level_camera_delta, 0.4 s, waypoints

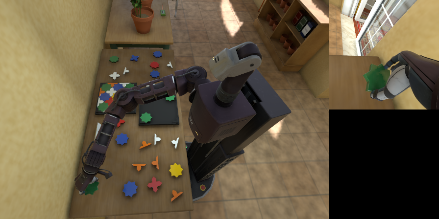R -284 865 120, 0 100 0, -68 0 -74, 38, tips 13 4 105, 13 72 105, 5 38 52, -8 36 47, -18 35 43. Base. Camera 979, 5 85 53, 100 -6 0

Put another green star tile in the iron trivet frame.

R502500500500500500485t501519498i501482498m500499501r500499500l500500500 B500500500
